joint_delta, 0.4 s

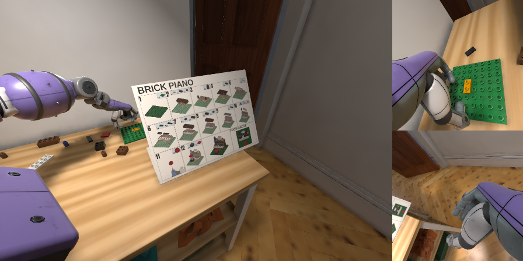R joints 108 74 -37 91 -70 91 -118, 508 -315 271, -14 81 -56, 86 -19 -48, 37, tips 15 21 124, 24 73 125, 6 72 125, -10 40 66. L joints 75 95 -50 76 107 -45 -17, 475 610 43, 0 -1 -100, -100 -9 0, 25, tips 16 -19 106, 17 -75 107, 6 -43 74, -10 -40 65. Torso joints 259. Base. Head 35 35. Camera 201 50 398, 67 47 -57, 57 -82 0

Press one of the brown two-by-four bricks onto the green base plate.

R498500500501500499499501t500500500i500499500m500500500r500500500 L502568461625253526964499t500500500i500500500m500500501r500500500 B500500500 E499500
